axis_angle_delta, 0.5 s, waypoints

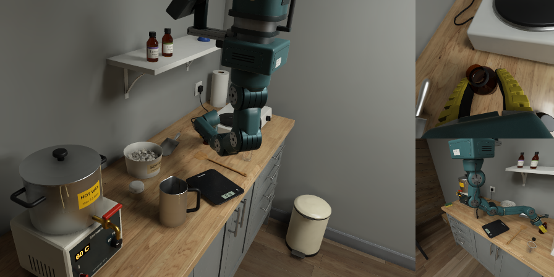R 344 -434 47, 35 -59 -73, -86 -51 0, 46. Base. Camera -356 1047 890, 38 -80 -47, -88 -46 8

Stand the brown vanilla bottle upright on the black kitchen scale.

position: -0.2 0.8 3.5; rotation: 0.29 0.32 0.90 0.5; gripper: 3.6
